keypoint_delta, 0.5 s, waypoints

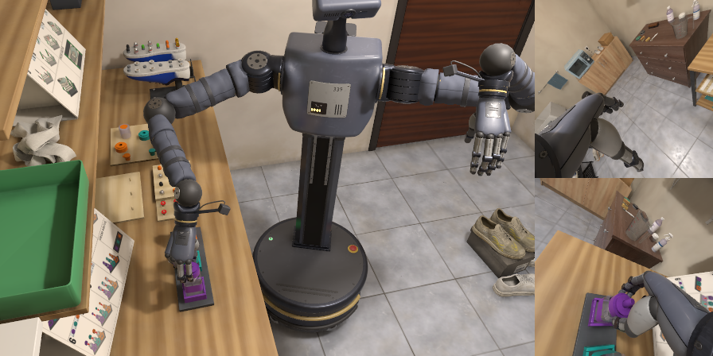R -203 1064 781, 0 100 0, -16 0 -99, 38, tips 15 20 124, 24 73 125, 6 72 125, -10 41 57, -22 41 51. L 498 713 866, 0 100 0, 15 0 99, 96, tips 15 12 123, 21 -106 124, 4 -106 125, -13 -107 122, -28 -104 102. Base. Camera 1184, 1 68 74, 100 -1 0

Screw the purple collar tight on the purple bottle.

R500499499530501461469501538t505542484i497479494m499479492r500501499l500500500 L500500500 B500500500
